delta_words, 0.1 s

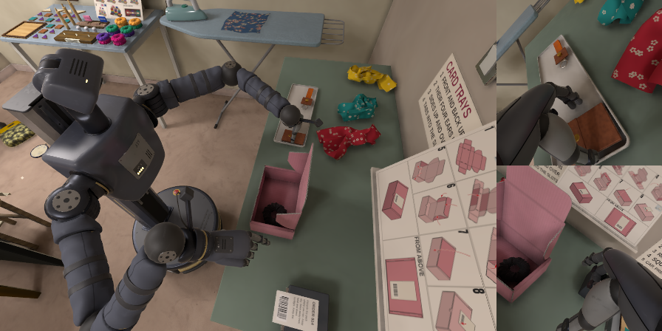R -44 599 164, 18 97 16, 98 -17 -4, 71, tips 16 -12 123, 15 106 124, 6 43 74, -10 40 66, -21 39 60. L 166 781 694, 0 100 -1, -34 -1 -94, 77, tips 15 1 124, 23 -91 126, 6 -91 126, -10 -40 66, -22 -39 60. Base. Camera 1605, -5 83 56, 100 6 0

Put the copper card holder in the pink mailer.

R right 1 tipaway 0 open 1t500500500i500500500m500500500r500500499l500500500 L down 6 away 1 tipaway 1 close 13t501487501i500503500m500504499r500500498l500500498 B500500500
